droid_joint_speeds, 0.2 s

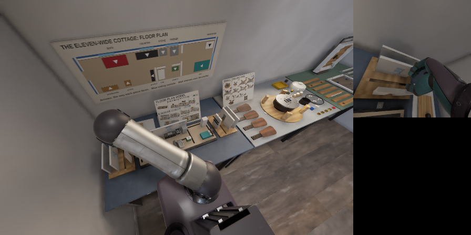R joints -49 59 -24 90 98 38 -114, 496 377 180, 0 2 -100, 33 94 2, 23, tips 15 28 125, 23 66 125, 6 66 126, -10 40 66, -21 39 60. Torso joints 882. Base. Camera 13 129 943, 58 -23 -78, -36 -93 0

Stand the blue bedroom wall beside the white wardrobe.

[-0.23, 0.34, -0.06, -0.81, -0.63, 0.27, 0.56, 0.76, 0.000, 0.000, 0.000, 0.000, 0.000, 0.000, 0.000, 0.000, 0.000, 0.000, 0.000, 0.000, 0.000, 0.000, 0.000, 0.000, 0.000, 0.000, 0.00]
